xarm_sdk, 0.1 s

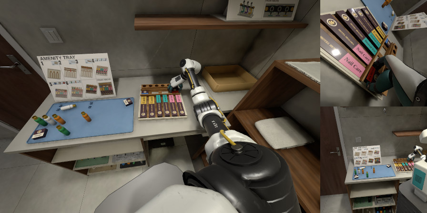R 547 -485 39, 13 -20 -97, 41 90 -13, 46, tips 17 19 125, 22 80 127, 3 80 127, -10 40 66, -21 39 60. Base. Head -32 47. Camera 82 -46 579, 55 -36 -76, -52 -85 2
arm.set_servo_cartesian([546.6, -484.9, 39.4, -172.5, 11.6, 157.1])
arm.set_gripper_position(410)
arm.move_thumb(16.7, 18.7, 124.8)
arm.move_index(22.2, 80.0, 126.6)
arm.move_middle(2.8, 79.8, 127.1)
arm.move_ring(-9.8, 40.1, 66.1)
arm.move_little(-21.3, 39.1, 60.0)
base.move(0.0, 0.0, 0.0)
head.move(-31.6, 46.7)

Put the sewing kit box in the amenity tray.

arm.set_servo_cartesian([546.2, -485.1, 36.9, -172.7, 11.5, 157.0])
arm.set_gripper_position(430)
arm.move_thumb(16.7, 16.5, 124.8)
arm.move_index(22.2, 82.1, 126.6)
arm.move_middle(2.8, 81.9, 127.2)
arm.move_ring(-9.8, 40.1, 65.3)
arm.move_little(-21.0, 39.1, 60.0)
